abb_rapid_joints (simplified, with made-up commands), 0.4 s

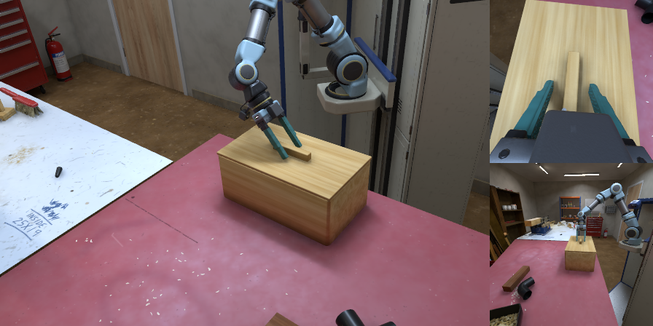R joints 86 28 42 113 27 50 -110, 553 -395 185, 44 45 -78, 71 -71 -1, 56. Torso joints 740. Camera 1619 -561 896, -82 3 -57, 9 99 -8
MoveAbsJ [85.8,28.4,42.2,112.9,26.7,50.3,-109.9], v10, fine, tool0;
g_MoveTo 55.6;
Set_torso [740.3];

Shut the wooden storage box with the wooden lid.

MoveAbsJ [87.5,26.3,42.5,111.8,26.9,53.7,-109.6], v60, fine, tool0;
